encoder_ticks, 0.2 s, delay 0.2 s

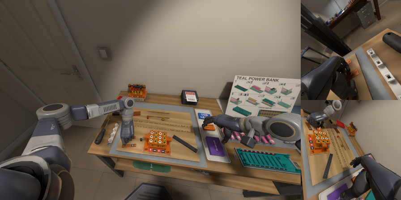R joints 91 94 -92 120 99 -50 -11, 392 -265 1007, 0 0 -100, 79 61 1, 86, tips 15 -4 124, 24 97 125, 6 97 125, -10 41 66, -22 39 59. L joints 38 75 -105 76 106 -97 -133, 385 194 844, 1 0 -100, 99 13 1, 16, tips 17 -25 106, 17 -68 107, 6 -43 75, -10 -40 66, -21 -39 60. Torso joints 593. Base. Camera 114 9 1459, 72 9 -69, 13 -99 0
3078,3115,1002,3411,3176,1484,1918,86,15,-4,124,24,97,125,6,97,125,-10,41,66,-22,39,59,2476,2900,851,2918,3250,947,537,16,17,-25,106,17,-68,107,6,-43,75,-10,-40,66,-21,-39,60,593,0,0,2048

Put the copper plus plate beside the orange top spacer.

3077,3115,1002,3410,3176,1483,1919,86,15,-3,124,24,97,125,6,97,125,-10,41,65,-22,39,59,2478,2897,852,2913,3250,948,530,8,17,-31,107,17,-62,108,6,-43,75,-10,-41,66,-21,-40,59,593,0,0,2048
